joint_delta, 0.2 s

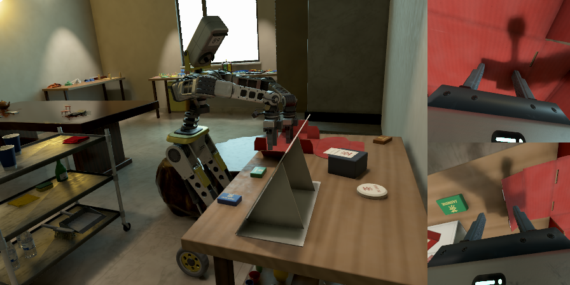R joints 102 40 -116 87 99 -74 44, 499 -234 85, 0 -3 -100, 0 100 -3, 60. L joints 78 21 -92 76 80 -81 56, 504 86 15, 0 0 -100, 0 100 0, 61. Torso joints 378. Base. Camera 871 -1549 537, -43 85 -30, 90 42 -8

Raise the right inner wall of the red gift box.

R499499500497500499498500 L493469493491498508524499 B500500500
